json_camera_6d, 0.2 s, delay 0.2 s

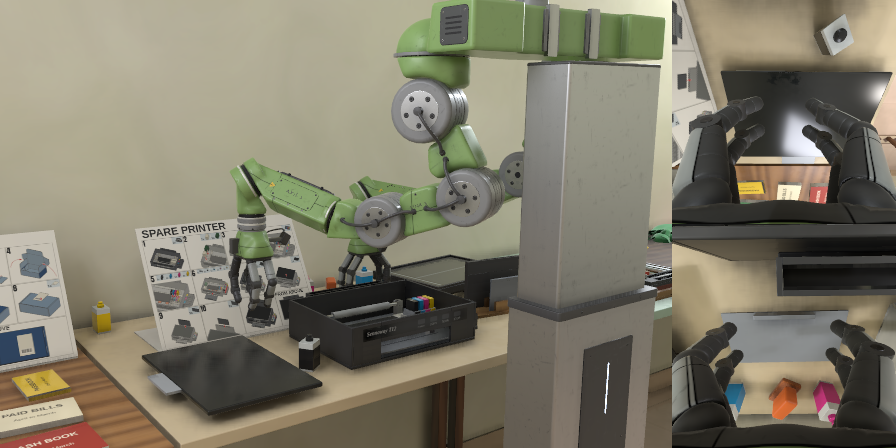R 78 167 1952, 0 99 17, -82 10 -56, 105, tips 19 -61 147, 18 60 147, -18 60 147, -18 -60 147. L -176 158 1528, -1 99 17, 55 14 -82, 47, tips 18 31 146, 18 -31 146, -18 -32 146, -18 31 147. Base. Camera 567, 0 -99 -17
{"right": {"position": [0.078, 0.167, 1.952], "rotation": [0.571, 0.141, -0.809, -0.821, 0.097, -0.562], "gripper": 0.105, "thumb": [0.019, -0.061, 0.147], "index": [0.018, 0.060, 0.147], "middle": [-0.018, 0.060, 0.147], "ring": [-0.018, -0.060, 0.147]}, "left": {"position": [-0.176, 0.158, 1.528], "rotation": [0.837, -0.086, 0.541, 0.548, 0.142, -0.824], "gripper": 0.047, "thumb": [0.018, 0.031, 0.146], "index": [0.018, -0.031, 0.146], "middle": [-0.018, -0.032, 0.146], "ring": [-0.018, 0.031, 0.147]}, "base": [0.000, 0.000, 0.000]}

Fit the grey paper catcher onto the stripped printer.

{"right": {"position": [0.079, 0.208, 1.959], "rotation": [0.571, 0.142, -0.809, -0.821, 0.098, -0.563], "gripper": 0.105, "thumb": [0.019, -0.061, 0.147], "index": [0.018, 0.060, 0.147], "middle": [-0.018, 0.060, 0.147], "ring": [-0.018, -0.060, 0.146]}, "left": {"position": [-0.176, 0.159, 1.528], "rotation": [0.837, -0.086, 0.541, 0.548, 0.142, -0.824], "gripper": 0.046, "thumb": [0.018, 0.031, 0.146], "index": [0.018, -0.032, 0.146], "middle": [-0.018, -0.032, 0.146], "ring": [-0.018, 0.031, 0.147]}, "base": [0.000, 0.000, 0.000]}
